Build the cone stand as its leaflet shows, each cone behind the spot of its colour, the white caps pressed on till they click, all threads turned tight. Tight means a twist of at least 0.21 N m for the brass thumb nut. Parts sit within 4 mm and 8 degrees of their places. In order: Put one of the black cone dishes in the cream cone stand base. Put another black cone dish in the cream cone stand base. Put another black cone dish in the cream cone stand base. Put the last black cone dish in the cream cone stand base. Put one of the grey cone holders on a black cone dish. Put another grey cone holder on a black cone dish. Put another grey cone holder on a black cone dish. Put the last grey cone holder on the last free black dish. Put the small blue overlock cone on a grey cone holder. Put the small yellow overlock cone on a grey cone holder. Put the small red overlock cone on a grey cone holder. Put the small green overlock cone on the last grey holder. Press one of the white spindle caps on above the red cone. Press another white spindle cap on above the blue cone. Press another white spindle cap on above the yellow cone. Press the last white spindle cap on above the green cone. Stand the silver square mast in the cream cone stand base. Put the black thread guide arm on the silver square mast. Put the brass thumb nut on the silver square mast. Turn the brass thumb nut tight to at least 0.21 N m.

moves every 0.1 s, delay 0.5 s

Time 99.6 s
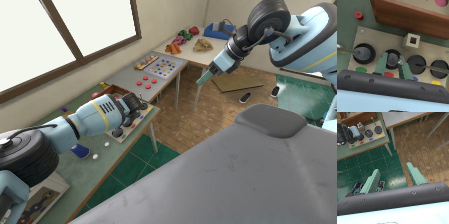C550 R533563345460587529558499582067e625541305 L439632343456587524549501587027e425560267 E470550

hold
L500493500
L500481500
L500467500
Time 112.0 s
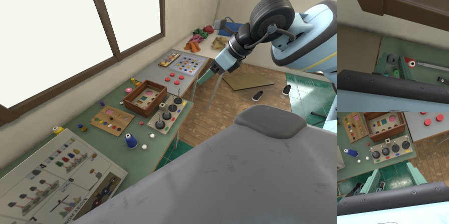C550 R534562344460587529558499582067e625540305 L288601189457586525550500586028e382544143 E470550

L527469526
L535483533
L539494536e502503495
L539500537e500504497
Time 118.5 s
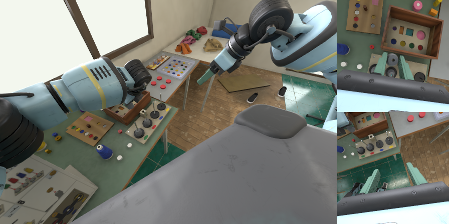C550 R534562345460587529558499582067e625541305 L452599345457587525549500587028e429539270 E470550

B498478500
B499483500
B499488500
B500492500
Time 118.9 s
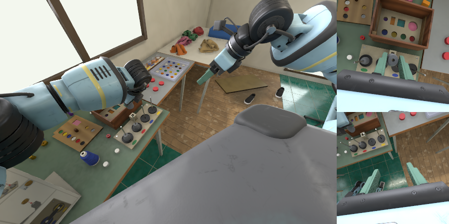C550 R533563345460587529558500582067e625540305 L452599344456587525549500587028e429539270 E470550

hold
hold
hold
hold
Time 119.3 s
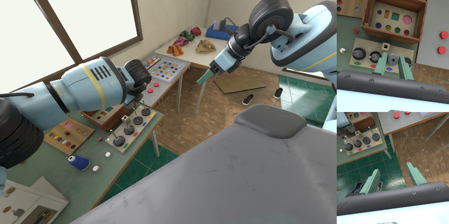C550 R533563345459587529557500582067e624541305 L451599345456586525549500587028e429539270 E470550

hold
hold
L501506502
L502512503
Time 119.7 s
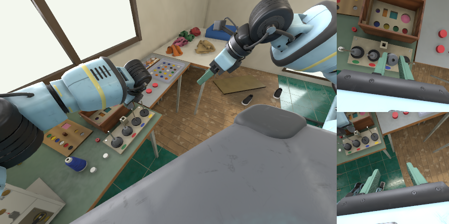C550 R533562345460587529558500582067e625541305 L452599345456587525549500587028e429539270 E470550

hold
L501503500
L500503500
L500506500
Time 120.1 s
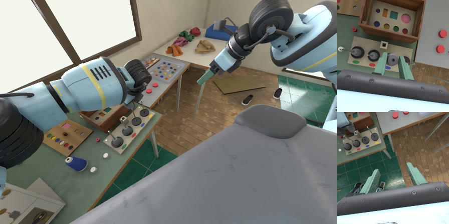C550 R533562345460587529558499582067e625541305 L452599345457587525549500587028e429539270 E470550

L500507500
L500508500
L500516500
L500526500
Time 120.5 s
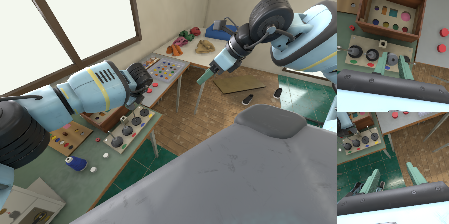C550 R534562345460587529558499582067e625541305 L452602345456587525549500587028e431541270 E470550

L499537501
L499544501
L500543500
L500535500
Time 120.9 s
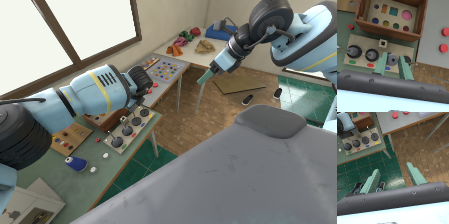C550 R533562345460587529558499582067e625541305 L452605345457587525549500587028e431543270 E470550

L500523500
L500513500
L500506500
hold
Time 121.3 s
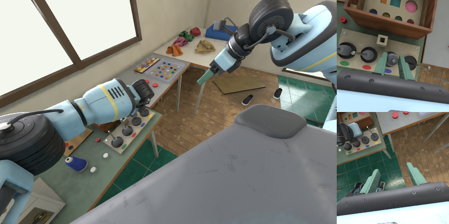C550 R534562345460587529558499582067e625541305 L452620345457587525549500587028e433552271 E470550

hold
L500502500500500500515
hold
hold
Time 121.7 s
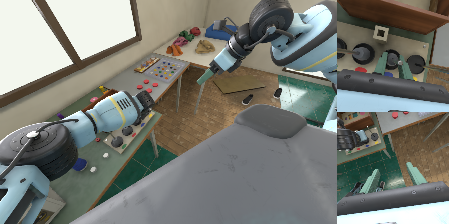C550 R534562345460587529558499582067e625541305 L452631345456586525549500587027e436558270 E470550

hold
L500493500
L500481500
L500468500
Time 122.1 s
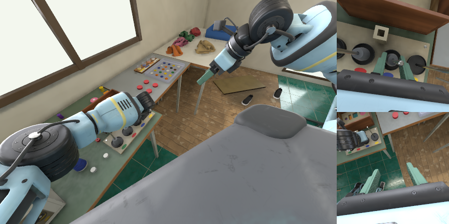C550 R533562345460587529558499582067e625541305 L452632345456586525549500587038e436559270 E470550

L500456500
L500448500
L501446499
R494500499500501500485 L500446499
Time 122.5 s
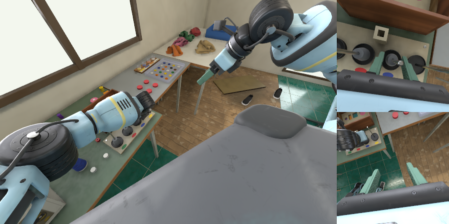C550 R534562345460587529558499582067e625541305 L452630345456586525549500587042e436558270 E470550

R482501498500503500500 L500447500
R468501496500505500500 L500447500
R456501494500506500500 L500447500
R449501493500507501500 L499446499
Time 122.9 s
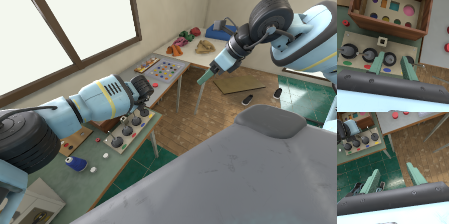C550 R533562345460587529558499582067e625541305 L452610345456586525549499587042e432548271 E470550

R447501492500508501500e444502538 L499447498
R447501492501509500500e441498534 L495450491500502500500
R446501492501508500500 L489457480500505500500
R446501492500508501500 L482469468500508500500
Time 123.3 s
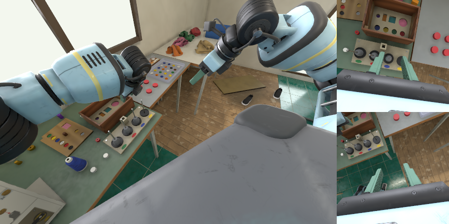C550 R524563343461587531562500579052e619542312 L452586345456586525549500587042e430535270 E470550

R446501492500508501500 L477484459500510500500e450483473
R447501492500508500500 L474495455499511500500e447492469
R447501492500508500500 L474500454499512500500e448499466
R447501492500508501500 L473502455499512500500e451500462
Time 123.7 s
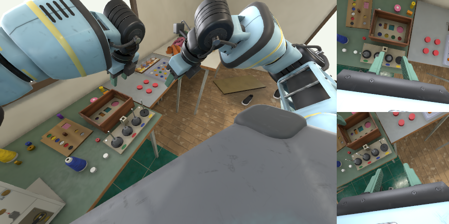C550 R500563339465587536571499571052e595542328 L451564342457586526551500586042e429523267 E470550

R447502491500507501500 L472503455499512500500
R448501491500507500500 L471502455499512500500
R447501492500508500500 L470501456499512500500
R447502492500508501500 L469502457499513499500
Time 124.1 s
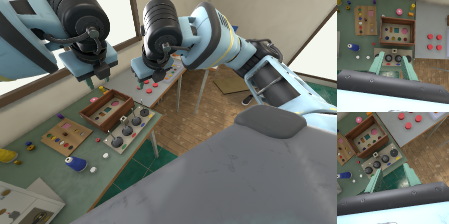C550 R477564336470587539579500561052e567541336 L441557325461586533564500577042e409516256 E470550

R447501491500508501500 L468502458499513499500
R447501492500508500500 L467501459500513500500
R448501492500507500500 L466501460500514500500e478513435
R455502493501506501500 L465501461499514500500
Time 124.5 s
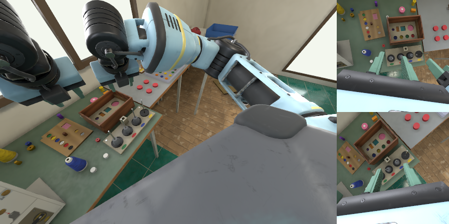C550 R454564332475587542586500552052e541539334 L429557305468586539577500564042e389517238 E470550

R467501495501504501500 L465500462499514500500
R480501498500503501500 L464501464500514500500
R492500500 L462500466500514500500
R499500500 L462500468500514500500
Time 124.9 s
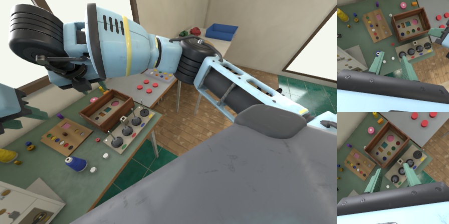C550 R431565328481587545592500540052e517537324 L415557287477586545588500547042e374523214 E470550

L464502471500513500500
L473507478500510500500
L485514488500506501500
L494514495
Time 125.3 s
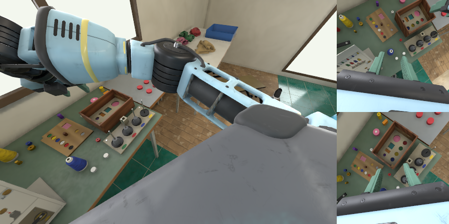C550 R418566326483587547594500534052e503535313 L398558271487586549596500527042e369531184 E470550

hold
L500502500
hold
L500500500
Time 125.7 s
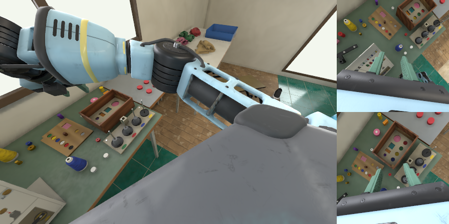C550 R418566326482587547594500534052e503535313 L385560260495586550599499510042e373538162 E470550

B500501501
B500504505
B500507511
B500510518
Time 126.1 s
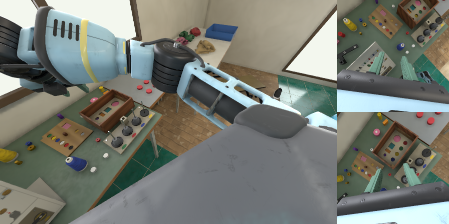C550 R418566326482587547594500534052e503535313 L384563259495586550600500509042e373539159 E470550

B500514524
B499518529
B499521534
B499524539
B499526544
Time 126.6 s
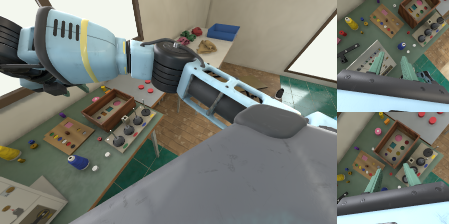C550 R418566326482587547594501534052e502535313 L384563259495586550600501509042e373539159 E470550

B499529549
B498531552
B498533555
B498535558
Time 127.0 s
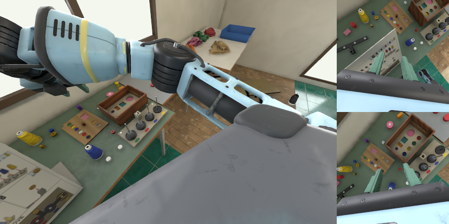C550 R418566326482587547594501534052e503535313 L384563259495586550600500509042e373539159 E470550

B498537561
B497538563
B497538564
B498538564
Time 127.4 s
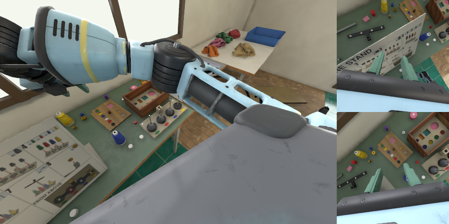C550 R418566326483587547594500534052e503535313 L384563259495586550600500509042e373539159 E470550

B498538564
B497538563
B497538562
B498536561
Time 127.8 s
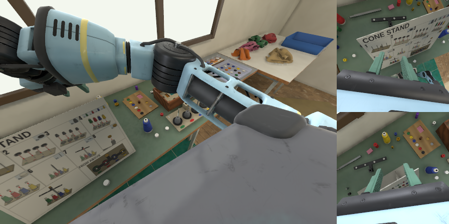C550 R418566326483587547594500534052e503535313 L384563259495586550600500509042e374539159 E470550

B498535559
B498534556
B498532553
B499529549
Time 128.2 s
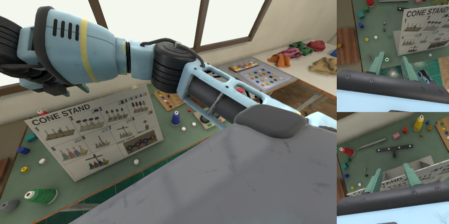C550 R418566326483587547594500534052e503535313 L384563259495586550600500509042e374539159 E470550

B499526545
B499524540
B499521535
B499518529
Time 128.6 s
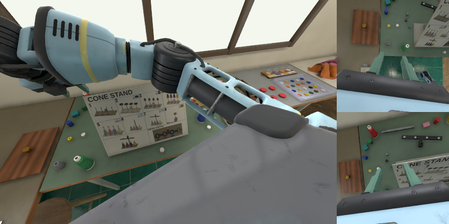C550 R418566326483587547594500534052e503535313 L384563259495586550600500509042e373539159 E470550

B500515524
B500511519
B500507513
B500504507
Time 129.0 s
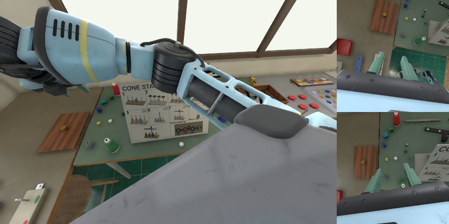C550 R418566326483587547594500534052e503535313 L384563259495586550600500509042e374539159 E470550

hold
hold
hold
hold
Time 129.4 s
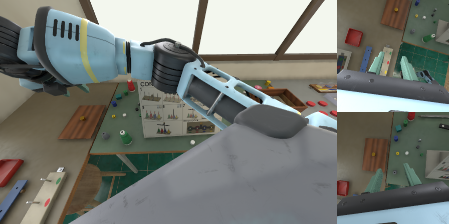C550 R418566326483587547594500534052e503535313 L384563259495586550600500509042e374539159 E470550

hold
R499512499
R499525499
R498539499
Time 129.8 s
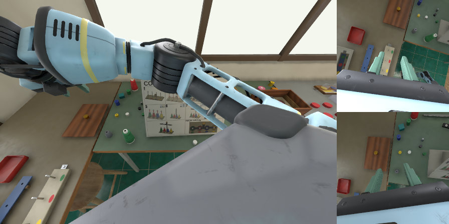C550 R418566326483587547594500534052e503535313 L384563259495586550600500509042e373539159 E470550

R498547499
R498553498500499500500
R498553498
R497553498
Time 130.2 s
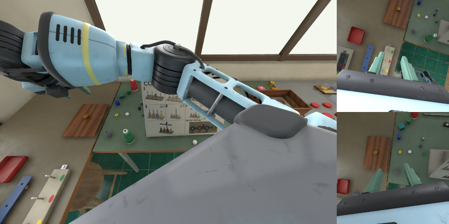C550 R418570326483587547594500535052e503536313 L384563259495586550600500509042e373539159 E470550

R497554498
R498553498
R498550498500499500500
R499539498
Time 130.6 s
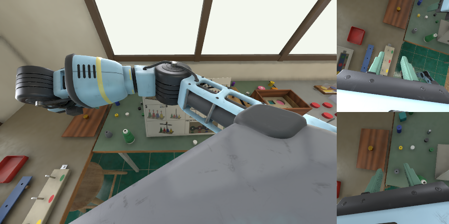C550 R417590326482587547594500535052e503546314 L384563259495586550600500509042e373539159 E470550

R499526499
R500513500
R500505500
hold
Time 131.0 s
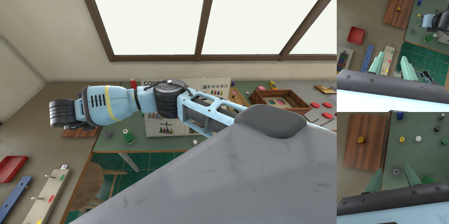C550 R416614325482587547594500535052e503559312 L384563259495586550600500509042e373539159 E470550

R500500500
R501501499
R502511499
R504521499501500499500
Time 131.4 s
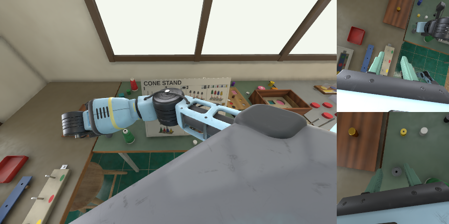C550 R416623324482587546593500536052e502565309 L384563259495586550600500509042e373539159 E470550

R503525499
R501523499500500500460
R500515500500500500460
R500506500500500500460
R499501500500500501469
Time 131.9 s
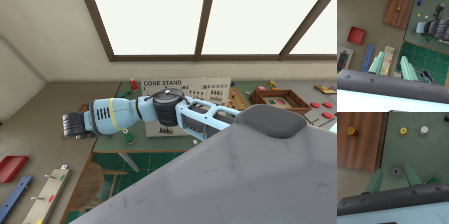C550 R416625324482587546593500536052e502566309 L384563259495586550600500509042e373539159 E470550

R500501500
hold
hold
R500489500
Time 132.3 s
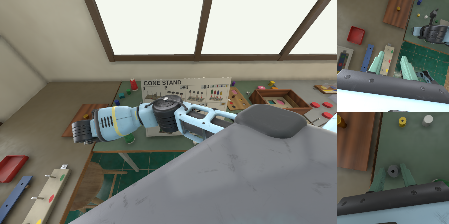C550 R417635324483587547593499536031e502570306 L384563259495586550600500509042e373539159 E470550

R500475500
R500459500
R500450500
R500446500
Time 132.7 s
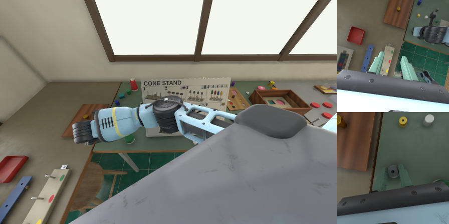C550 R417635324482586547593500536028e502571306 L384563259495586550600500509042e373539159 E470550

R500446500
R500446501
R500445501
R500445500
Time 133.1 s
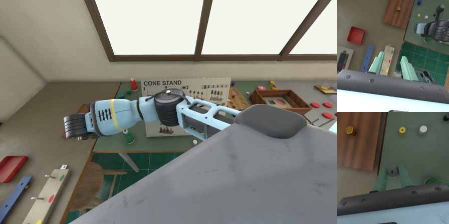C550 R417622324482586547593500536028e503566309 L384563259495586550600500509042e373539159 E470550

R500446500
R501446500
R505447502
R517454506500499500500
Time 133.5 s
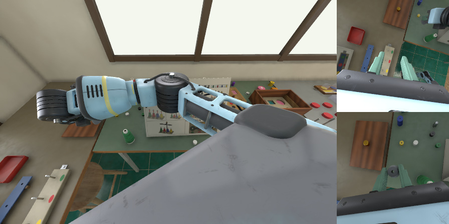C550 R417598324482586547593500536028e503554313 L384563259495586550600500509042e373539159 E470550

R531464511500498500500
R542478515500497500500
R549491517500496500500e549491531
R551499517500496499500e554493529
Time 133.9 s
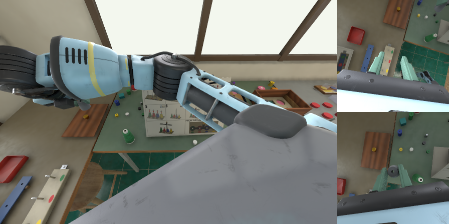C550 R417574324482586547593500536028e502541313 L384563259495586550600500509042e373539159 E470550

R552501516499496499500
R552502516499497499500
R552502517500497499500
R552502517500496499500
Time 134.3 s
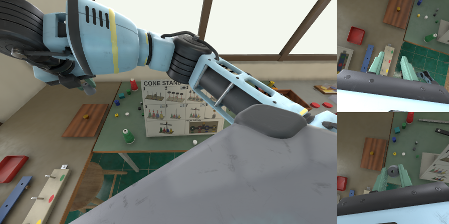C550 R432561329480586547592500539028e513534321 L384563259495586550600500509042e373539159 E470550

R552501517499496500500
R551501517499496500500
R551502517500497499500
R551501517500497499500
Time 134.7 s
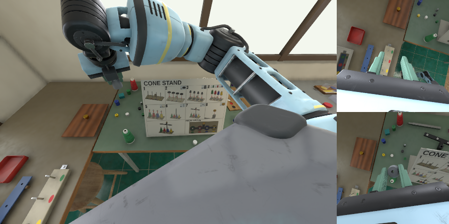C550 R454560336478586545590500544028e536533332 L384563259495586550600500509042e373539159 E470550

R551501517500496499500e557503491
R551500517500496500500
R552500516500496500500
R552501516500496499500
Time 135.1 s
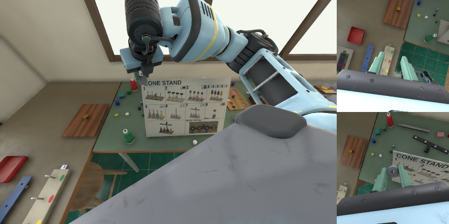C550 R477561344475586543587500550028e560536336 L384563259495586550600500509042e373539159 E470550

R551500516500497499500
R550500516499497500500
R551500517499496500500
R552500517500496499500
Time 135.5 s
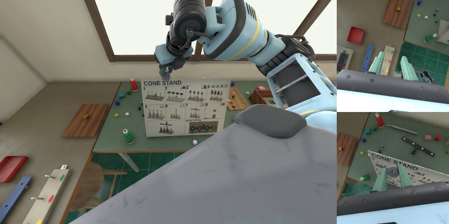C550 R499561352472586542584500555028e585538333 L384563259495586550600500509042e373539159 E470550

R551500516500496499500
R551500516500496500500
R551500516500496500500
R551501516500497500500
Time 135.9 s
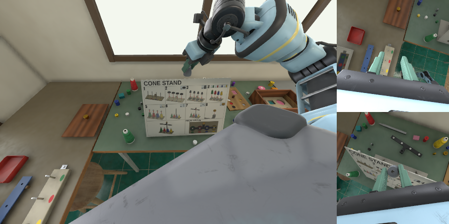C550 R521561359470587540580500560028e606541322 L384563259495586550600500509042e373539159 E470550

R551501516500497499500
R550501516500496499500
R549504516500496500500
R544517515500497500500
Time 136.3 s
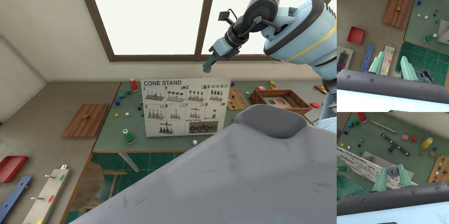C550 R544561367468587538576500564028e622541309 L384563259495586550600500509042e373539159 E470550

R537530512500497500500
R523541507
R510546503e505504492
R502540501e502504496
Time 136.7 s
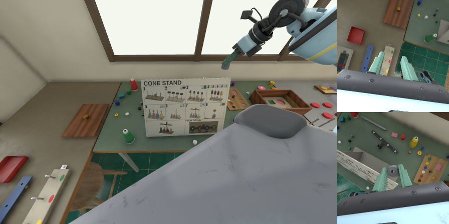C550 R566561374466587537573500569028e630540298 L384563259495586550600500509042e373539159 E470550

R499527500
R500515499
hold
R500500500
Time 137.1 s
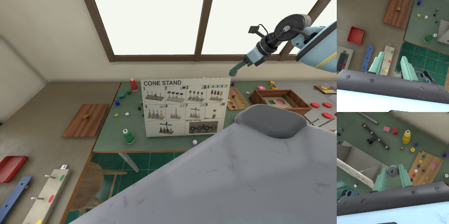C550 R580576379465587536571500571028e634539291 L384563259495586550600500509042e373539159 E470550

hold
B500500499
R500500500500499500500 B502498494
B507495484
